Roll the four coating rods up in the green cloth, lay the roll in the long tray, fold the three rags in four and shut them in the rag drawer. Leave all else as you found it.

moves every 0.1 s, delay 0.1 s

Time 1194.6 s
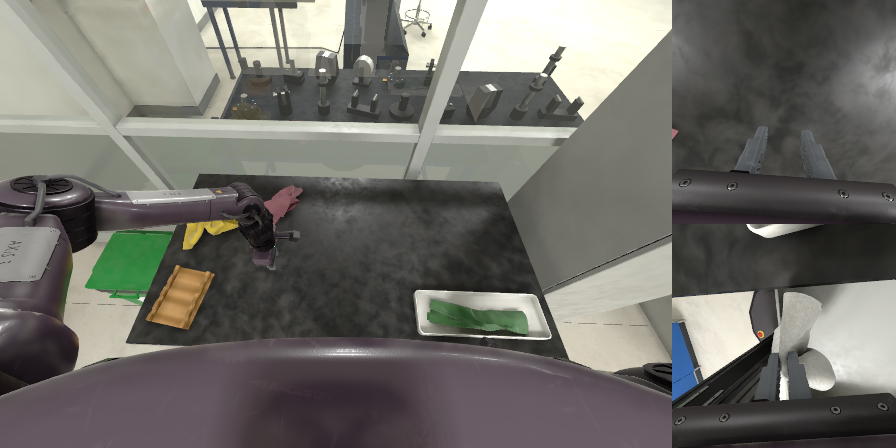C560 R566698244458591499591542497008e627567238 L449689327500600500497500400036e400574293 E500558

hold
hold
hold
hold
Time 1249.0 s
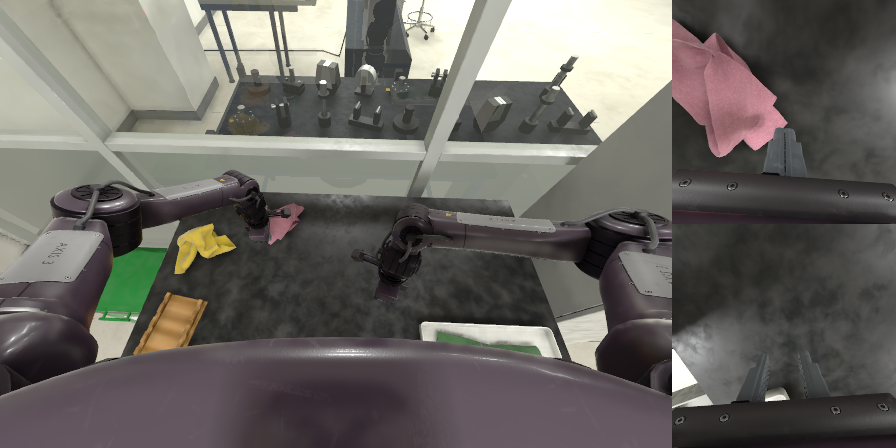C560 R530676299500600500534500594032e598583285 L439698352499600507505507400000e411582295 E500558

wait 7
L500500499500500500507
L499502499500500500512
L499505499
L498507500501500500525
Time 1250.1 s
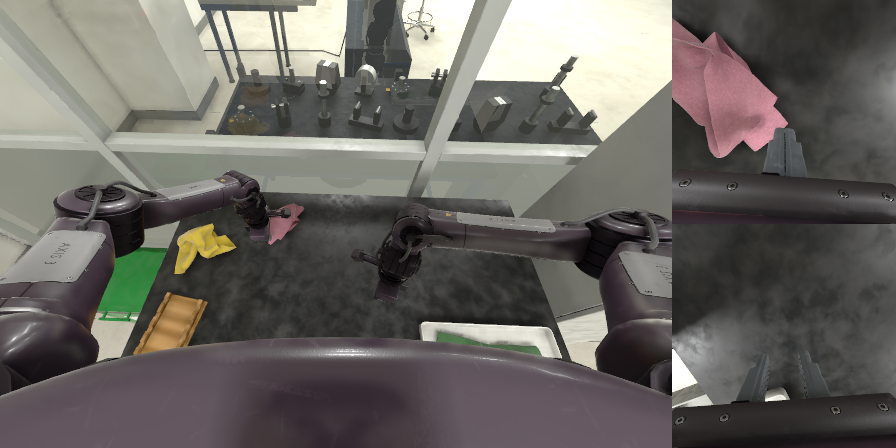C560 R530676299500600500534500594032e598583285 L438699353499600507505507400000e412583295 E500558

L498509500
L498510499501500500519
L499511500
L500510501
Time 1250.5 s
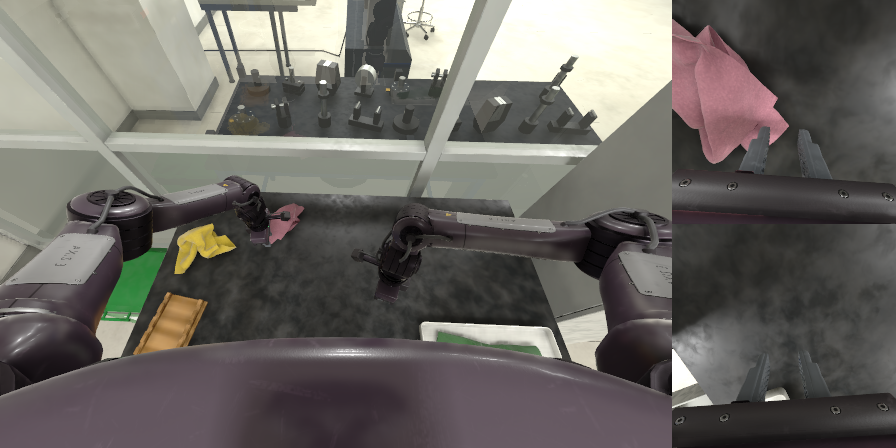C560 R530676299500600500534500594032e598583285 L438703353499600508505508400031e414585295 E500558

L500509501
L500508501
L500505500
L500503499
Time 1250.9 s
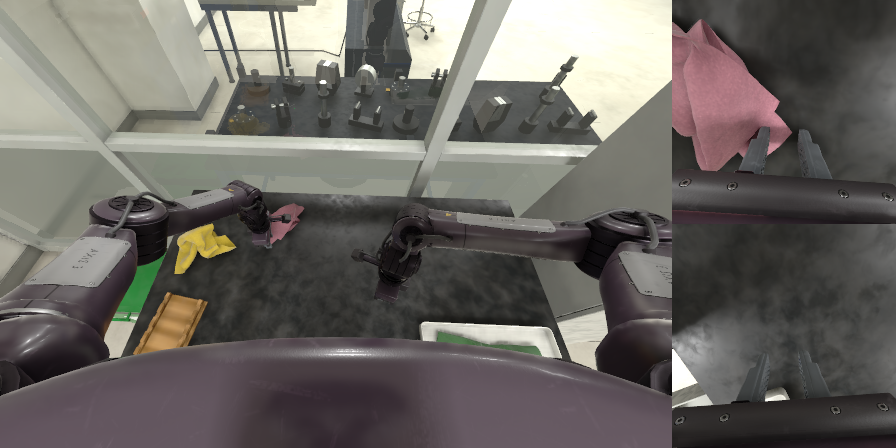C560 R530676299500600500534500594032e598583285 L437708354499600508506508401031e419589295 E500558

hold
hold
hold
hold
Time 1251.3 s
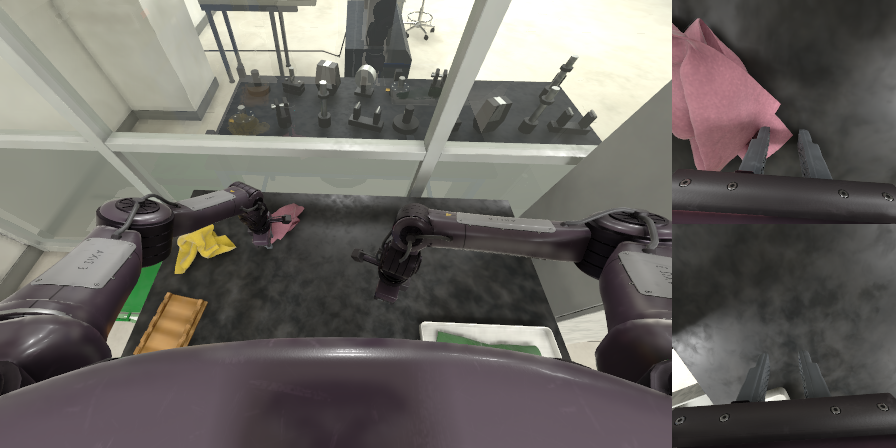C560 R530676299500600500534500594032e598583285 L437709355499600509506509401031e420589295 E500558

L500500498
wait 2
L500501498500500500492
hold
L500501499
L500500501
L500500502501500500500
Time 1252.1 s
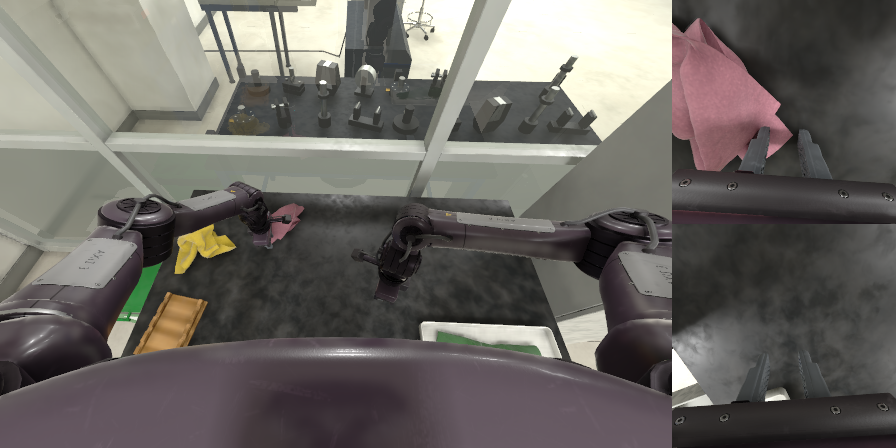C560 R530676299500600500534500594032e598583286 L437709355500600509506509401026e420590295 E500558

L500501501502500500493
L499500501503500501500
L499500501503500501494
L499500503503500500500
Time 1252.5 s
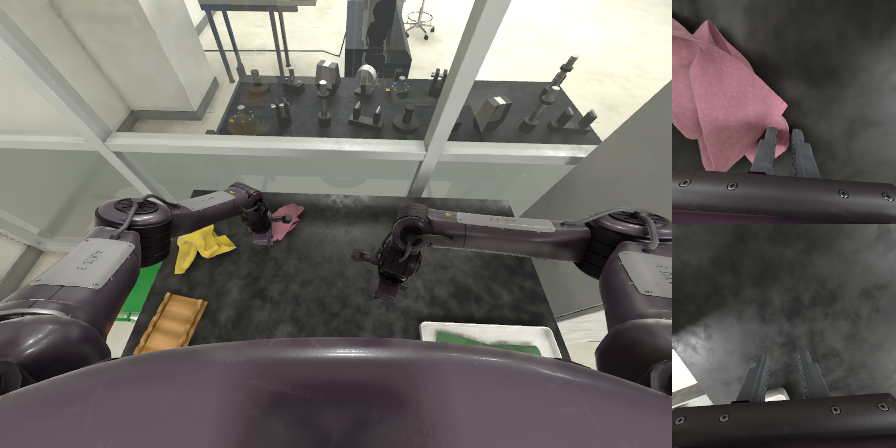C560 R530676299500600500534500594032e598583285 L437709357499599513506513401010e419589295 E500558

L499500503502500500497
L499500503502500500500
L500501500501500500497
hold
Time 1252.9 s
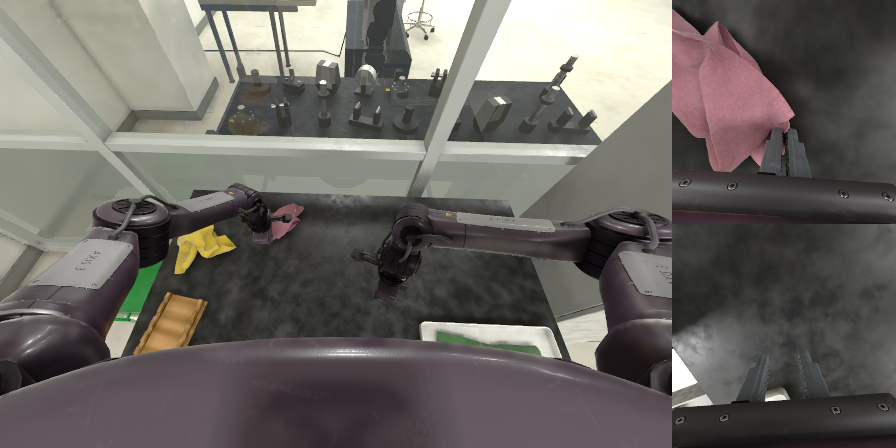C560 R530676299500600500534500594032e598583285 L437709358499599516506516401002e418590294 E500558

hold
hold
L500500498
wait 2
R499499500501500501500 L500497497
R497499502501500503496 L500491497
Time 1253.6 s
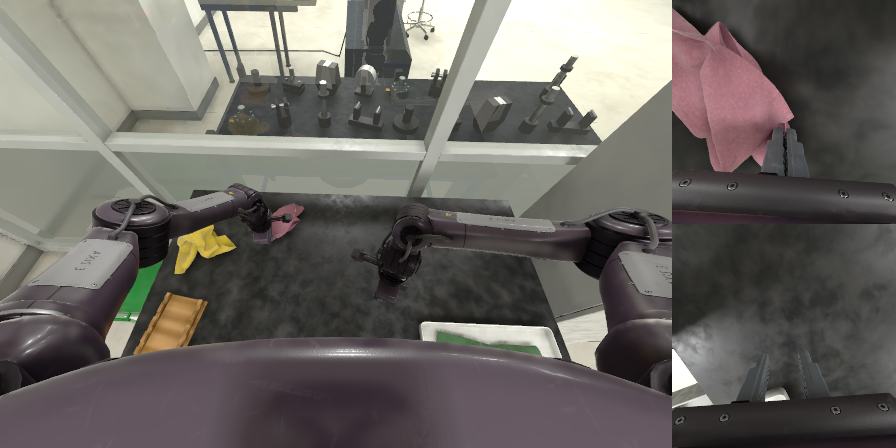C560 R530676299500600500534500594032e598583285 L437708358499599516506516401002e418589294 E500558

R495499504502500506500 L501482497
R493498506504500509500 L502474496499500500500
R491497507504501510500 L505468493496500500500
R490497508504501511500 L507465490494501500500
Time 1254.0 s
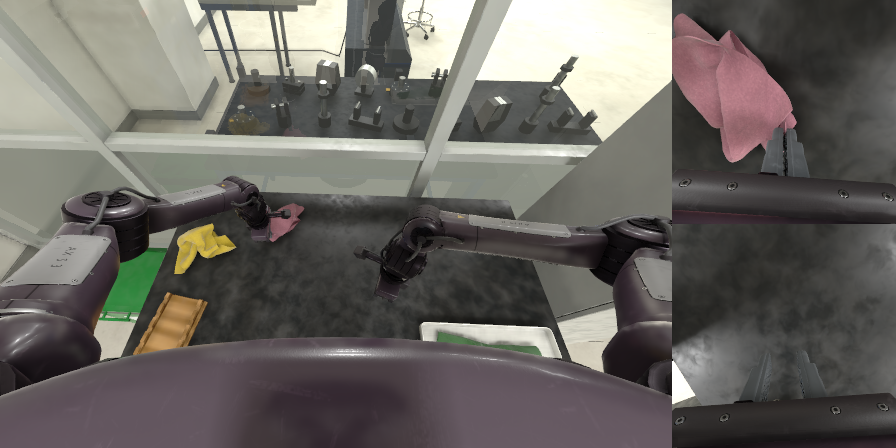C560 R527675302490599504534500594028e602583282 L438700357499599514506514401002e413585294 E500558

R489497509505500512500 L509464490493501500500
R490497509505500512500 L510465490492501500500
R490497509504500511500 L512464490493501499500
R490497509504500511500 L511464490494500500500
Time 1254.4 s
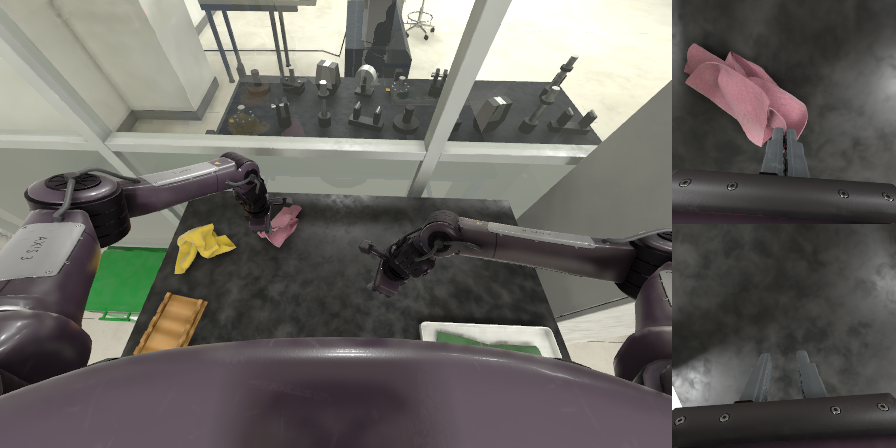C560 R522674306473596511534500594028e608582276 L442684353499600504504504400002e409577296 E500558

R490497508505501512500 L510465492496500500500e499483504
R490496508505501512500 L510465492e497481504
R490496508504500511500 L510465493
R490496509504500511500 L510465494
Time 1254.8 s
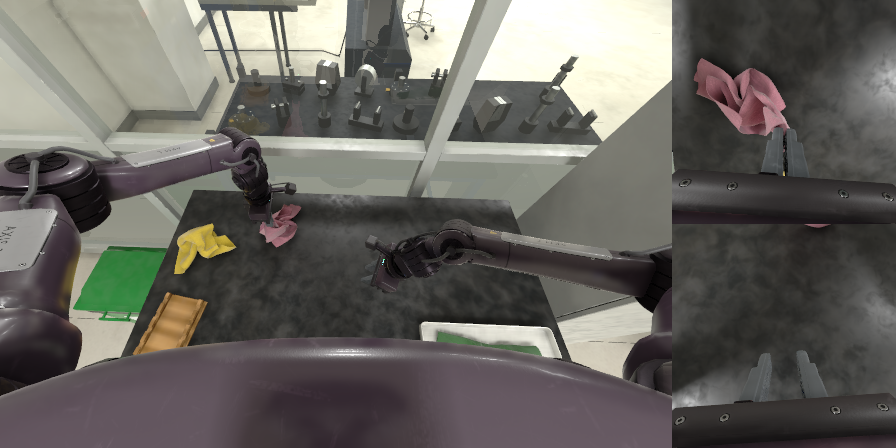C560 R518672310456588517535500594028e612582271 L447668350500600500504500400002e406569297 E500558

R491496509505501512500 L510465494
R491496509505501512500 L510465494e500482503
R491496508505500511500 L510464494e502474504
R490495508505500511500 L509464494e504469505
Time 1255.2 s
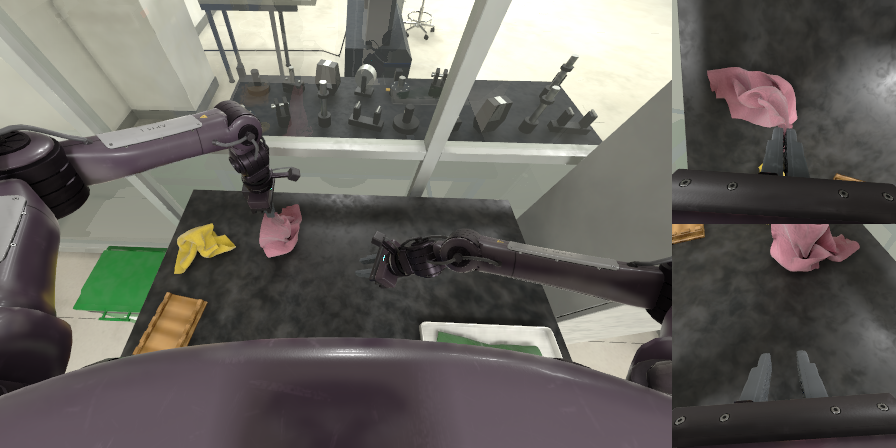C560 R514671315442578523536499593028e614583267 L452652348500600500504500400002e404561297 E500558

R489495509504501512500 L509464494e504469503
R489495509505501513500 L508464494e506467502
R490495509506500513500 L508464494e508465501
R490495509505500513500 L508464495e507467499
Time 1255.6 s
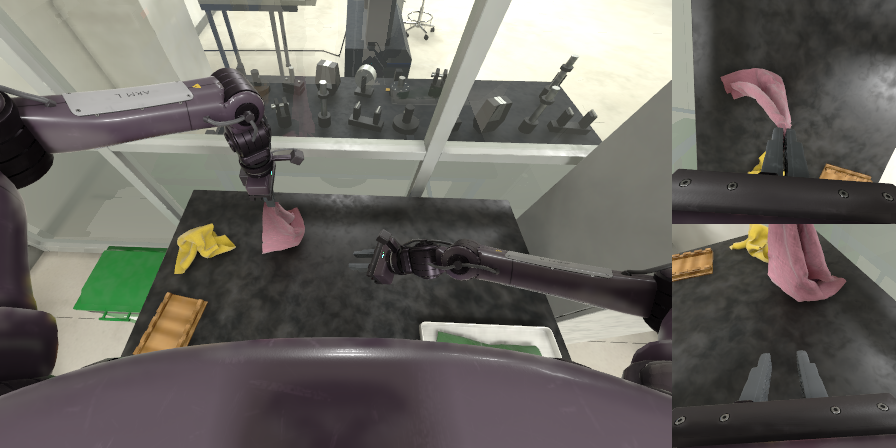C560 R509669319429564528537499593028e614585265 L455637346500600500504500400002e404547298 E500558

R490494510505500513500 L507464494e507468497
R490494510505501512500 L506464494e509467496
R490495508504501511500 L505467495e509471495
R492495507504500510500 L505472496e509476495
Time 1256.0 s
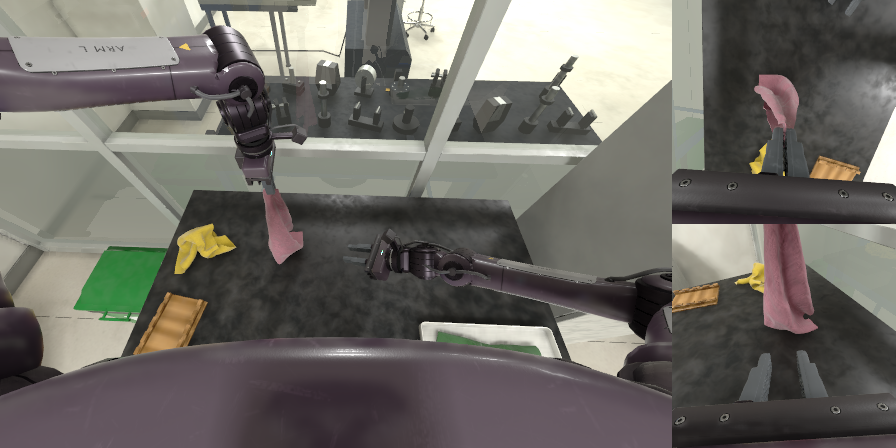C560 R504667325417545533537500593028e611590264 L459619344500600500504500400002e407529295 E500558

R494497504503500507500 L503481496e508483497
R496498503502501504500 L502488498e505489498
R498499501501500502500 L500494499e504495500
R499499499
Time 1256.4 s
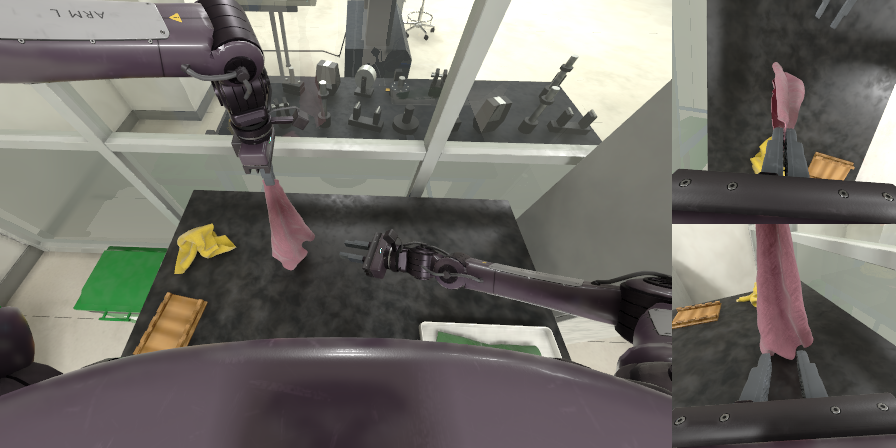C560 R502666326414537535537500593028e609593264 L460613343500600500504500400002e409523293 E500558

hold
hold
hold
hold
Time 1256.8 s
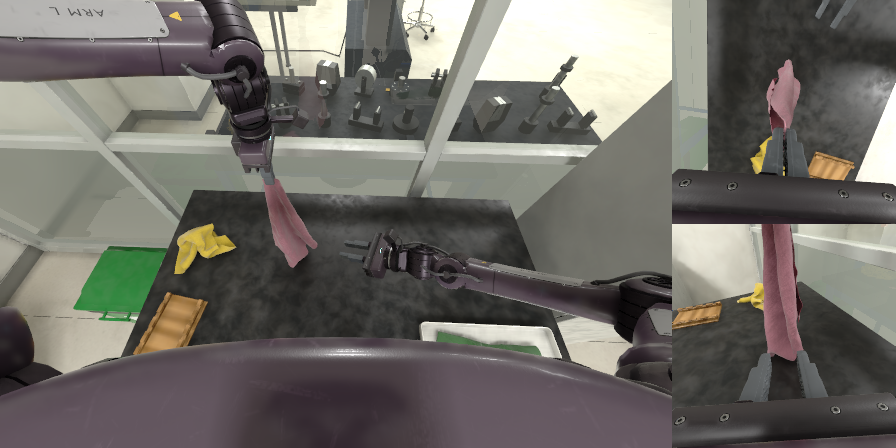C560 R502666326414537534537500593028e609593264 L460613343500600500504500400002e409523293 E500558

R499499499
hold
hold
R499499499
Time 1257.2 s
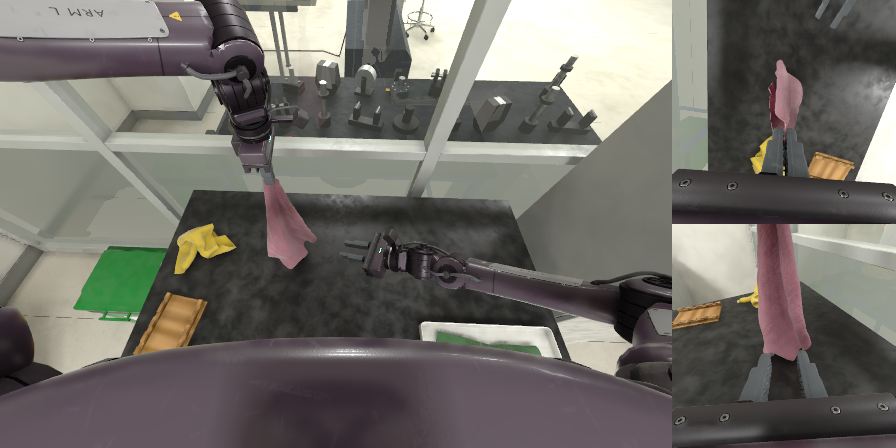C560 R502666326414537534537500593028e609593264 L460613343500600500504500400002e409523293 E500558

hold
hold
hold
hold
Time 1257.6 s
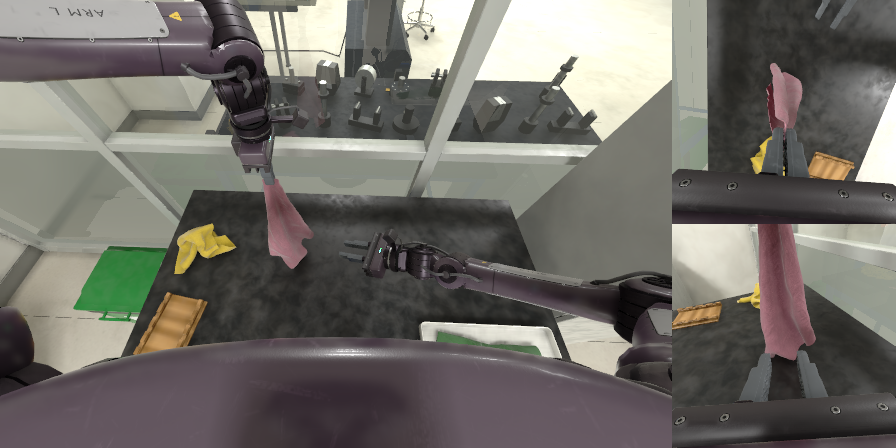C560 R502666326414537534537500593028e609593264 L460613343500600500504500400002e409523293 E500558

hold
hold
hold
hold
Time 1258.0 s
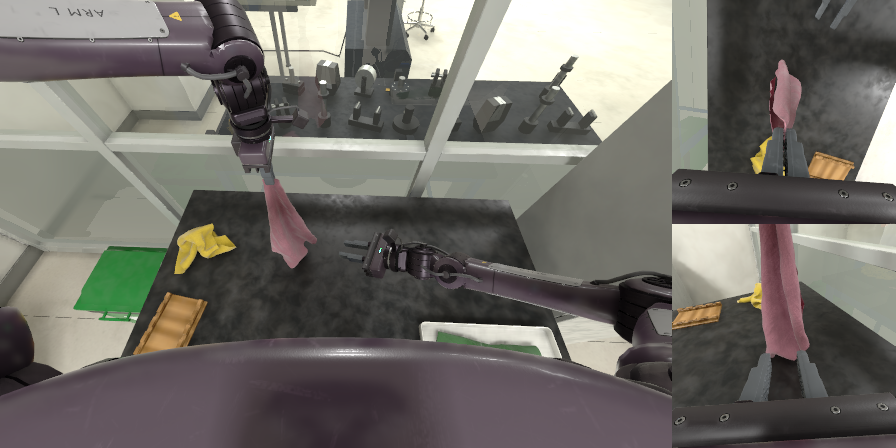C560 R502666326414537534537500593028e609593264 L460613343500600500504500400002e409523293 E500558

hold
hold
hold
hold
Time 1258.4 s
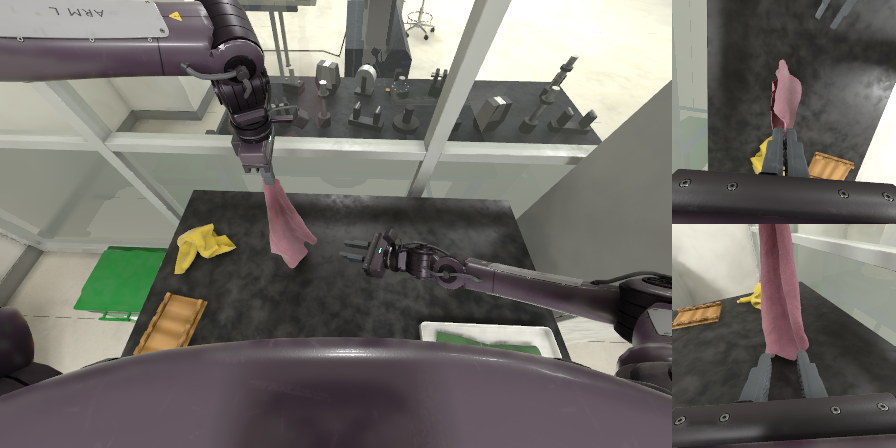C560 R502666326414537534537500593028e609593264 L460613343500600500504500400002e409523293 E500558

hold
hold
hold
hold
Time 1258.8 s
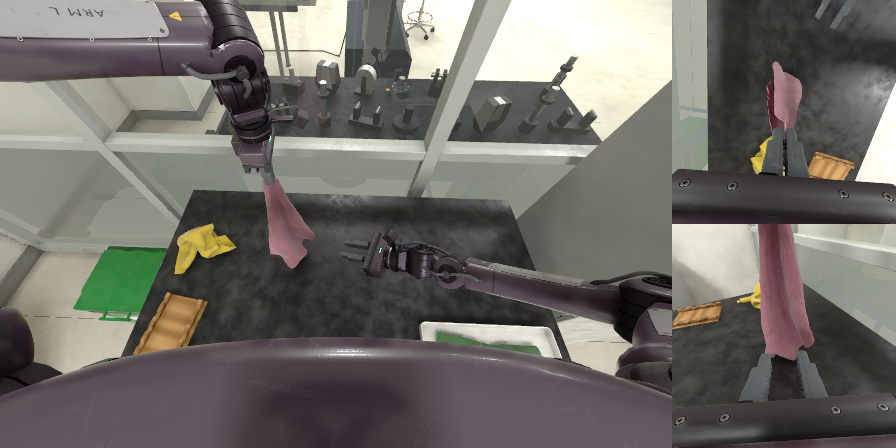C560 R502666326414537534537500593028e609593264 L460613343500600500504500400002e409523293 E500558

hold
hold
hold
hold
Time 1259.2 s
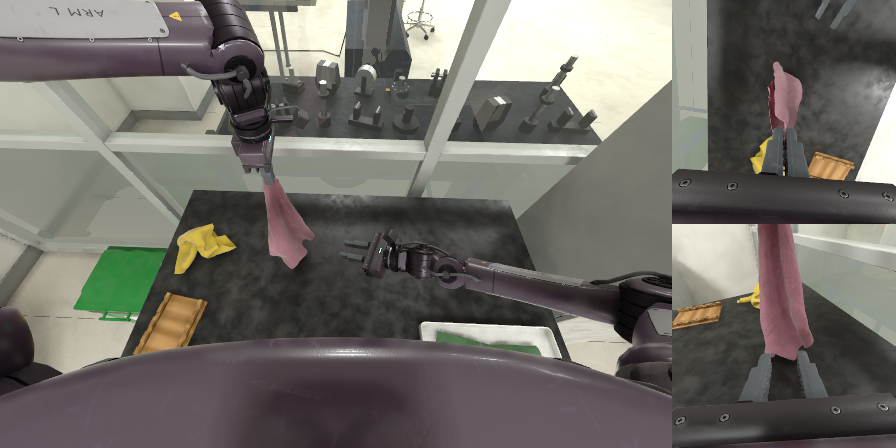C560 R502666326414537534537500593028e609593264 L460613343500600500504500400002e409523293 E500558

hold
hold
hold
hold
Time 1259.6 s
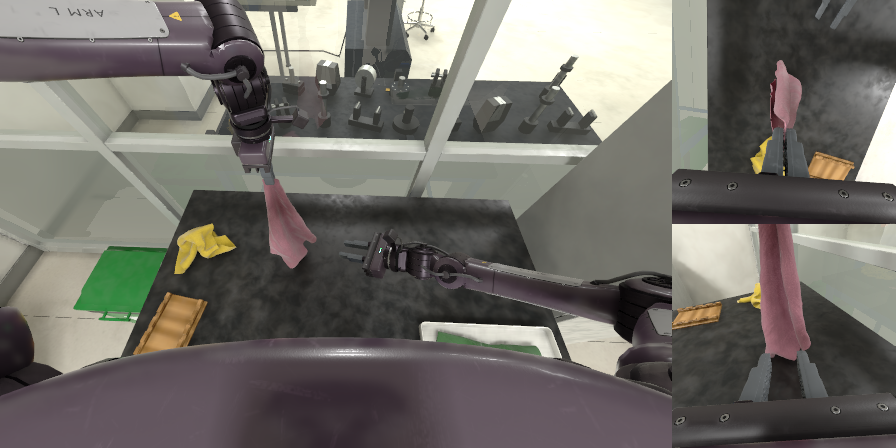C560 R502666326414537534537500593028e609593264 L460613343500600500504500400002e409523293 E500558

hold
hold
hold
hold
hold
